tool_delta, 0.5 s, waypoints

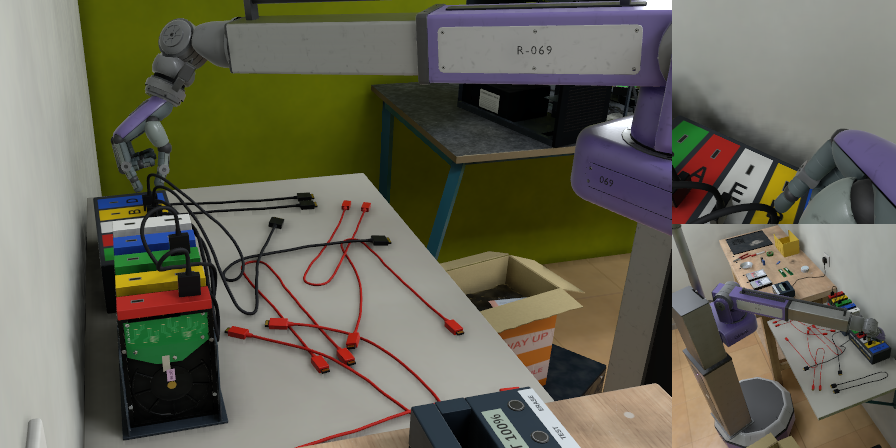R -291 476 1143, 24 92 -31, -94 14 -31, 4, tips 15 32 122, 16 65 122, 6 36 87, -8 32 78, -18 32 70. Base. Camera 604, 1 43 90, 100 -2 0

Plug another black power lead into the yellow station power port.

R501500501500500500496t500502500i500504500m500499500r499500500l500500501 B500500500
